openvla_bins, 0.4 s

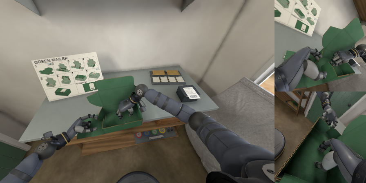R -73 158 651, 1 71 71, -98 15 -14, 40, tips 15 20 125, 24 75 125, 6 74 125, -10 40 67, -21 39 60. L -241 181 569, 94 3 35, 24 68 -69, 54, tips 15 -14 124, 24 -83 125, 6 -83 125, -10 -40 66, -22 -39 59. Base. Camera 1428, 0 -71 -70

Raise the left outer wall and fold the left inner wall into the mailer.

128 128 128 128 128 128 111 128 128 128 128 128 128 128 128 128 128 128 128 128 128 128 149 121 137 128 128 127 99 128 126 128 128 134 128 128 133 128 128 128 128 128 128 128 128 128 128
